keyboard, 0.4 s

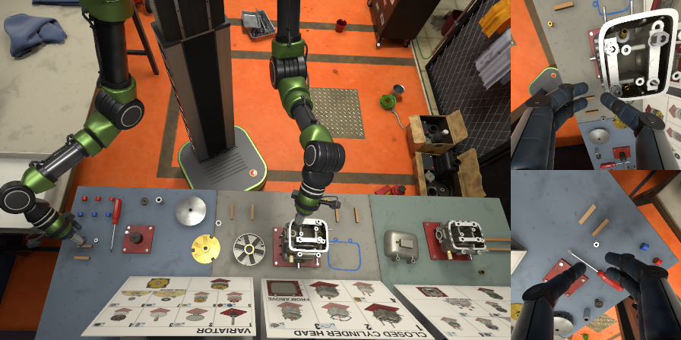R -521 950 190, 0 100 0, -74 0 67, 25, tips 0 -22 145, 12 20 147, -12 20 147. L 167 830 239, 0 100 0, -30 0 -95, 16, tips 0 15 144, 12 -18 146, -12 -18 146. Base. Camera 1080, 4 91 41, 100 -4 0

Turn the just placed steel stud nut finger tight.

L> d10 s2 z4 thumb 0 8 3
